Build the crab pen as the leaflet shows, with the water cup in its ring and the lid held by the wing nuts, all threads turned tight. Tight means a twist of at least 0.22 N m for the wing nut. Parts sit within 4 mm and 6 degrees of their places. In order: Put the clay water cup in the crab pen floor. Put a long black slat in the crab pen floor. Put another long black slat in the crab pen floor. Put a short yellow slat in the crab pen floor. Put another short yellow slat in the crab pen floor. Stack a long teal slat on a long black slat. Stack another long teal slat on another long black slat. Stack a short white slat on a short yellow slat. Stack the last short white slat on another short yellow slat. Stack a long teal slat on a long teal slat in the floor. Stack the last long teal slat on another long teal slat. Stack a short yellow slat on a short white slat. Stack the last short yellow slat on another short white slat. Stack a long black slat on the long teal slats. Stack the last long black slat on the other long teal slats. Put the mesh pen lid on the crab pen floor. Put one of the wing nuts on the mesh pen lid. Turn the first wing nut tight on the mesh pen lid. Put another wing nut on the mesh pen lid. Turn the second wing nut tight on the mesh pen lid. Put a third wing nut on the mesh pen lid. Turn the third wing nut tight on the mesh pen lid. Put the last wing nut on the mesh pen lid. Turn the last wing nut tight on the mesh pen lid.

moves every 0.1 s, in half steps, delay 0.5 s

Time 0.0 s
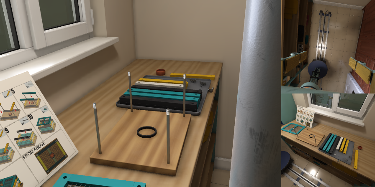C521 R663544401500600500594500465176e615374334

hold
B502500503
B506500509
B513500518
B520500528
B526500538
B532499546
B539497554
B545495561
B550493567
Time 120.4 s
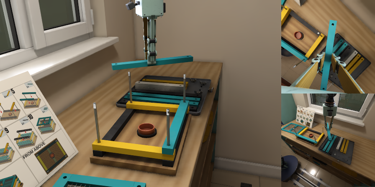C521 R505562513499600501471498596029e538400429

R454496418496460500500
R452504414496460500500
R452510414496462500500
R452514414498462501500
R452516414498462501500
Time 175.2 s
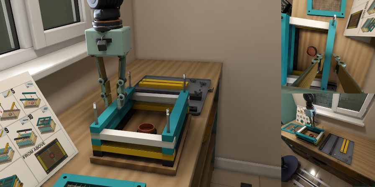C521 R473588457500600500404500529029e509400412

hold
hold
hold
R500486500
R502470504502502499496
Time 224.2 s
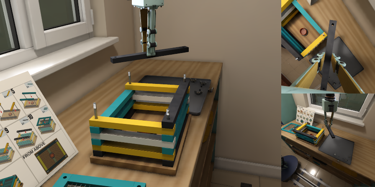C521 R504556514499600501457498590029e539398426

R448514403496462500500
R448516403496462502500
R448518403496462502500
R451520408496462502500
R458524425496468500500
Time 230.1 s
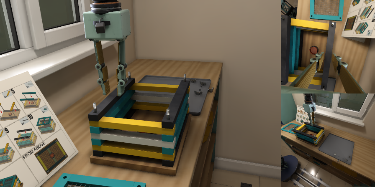C521 R473573456500600500405500532040e515391403

R486484401496538500500
R485492399496538500500
R486504401497538499500
R484512402497538499500
R484526406496538502500
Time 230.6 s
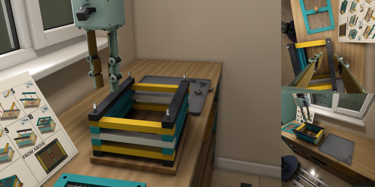C521 R470563437500600502418499557046e516382390

R486536410496538502500
R488548413496538500500
R487556416496538500500
R488562418496540502500
R488564418496540502500
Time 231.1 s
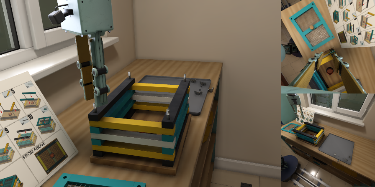C521 R466563411501600502443499582046e513377374

R487564416496538502500
R488564418496538502500
R488564418496538502500
R487564421496538502500
R488558427496534500500
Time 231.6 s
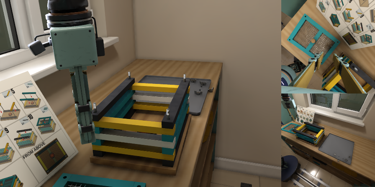C521 R463577388501600502475498597046e500381367

R492550438498528501500
R494540458498518501500
R495530478500510500500
R496518493
R497510499500502500500
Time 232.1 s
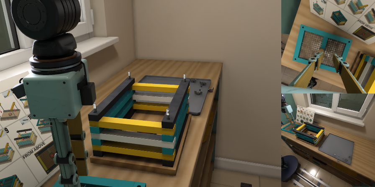C521 R460594367500600501510499599046e481392360

R498506501
R498504501
hold
hold
hold
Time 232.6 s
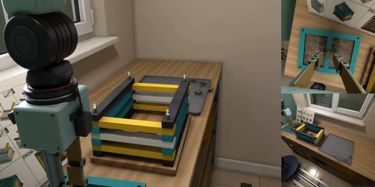C521 R459602359500600500523500597046e471400355

R500510500
R500522500
R498532501
R500536500
R500530500
R500524500
R500514500
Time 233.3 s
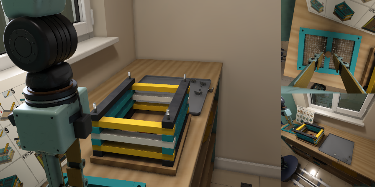C521 R459603359500600500523500597046e469401356

hold
hold
R500500500500500500466
hold
hold
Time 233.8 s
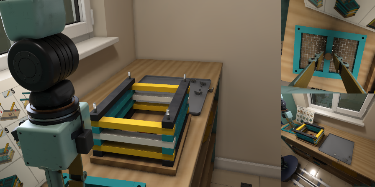C521 R459611359500600500523500597046e463409358

hold
hold
hold
hold
hold
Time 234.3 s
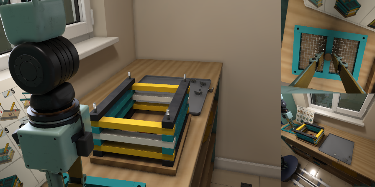C521 R458612359500600500523500597034e462410358

R500486500
R501468502
R504438507
R507412514
R511398521
R512394527500502500500
R512396532
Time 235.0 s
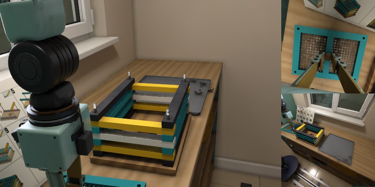C521 R459610359500600500523500597030e464407357

R515396533
R514396531500502500500
R514396531
R516398539502502499500
R521408548
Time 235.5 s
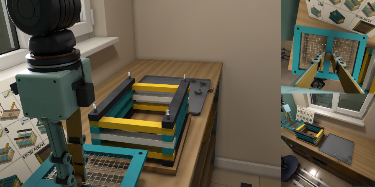C521 R461584365500600500524500597030e489385355

R528428566502502499500
R537450582502502499500
R542476596
R544496601504502498500
R545510603
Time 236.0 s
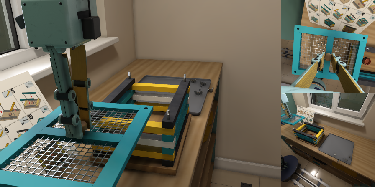C521 R466557375499600499525501597030e516368351

R546516600505504497500
R546520600
R545526598
R543528599
R544528596504502495500
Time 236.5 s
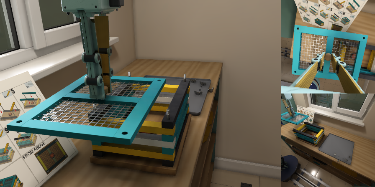C521 R476551399499600498526502597030e527367362

R542526591
R538524580504502498500
R526518558
R517512536
R509506520
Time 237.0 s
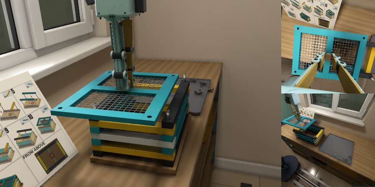C521 R487557422499600498527502596030e529371376

R504502512
R501502506
hold
hold
hold
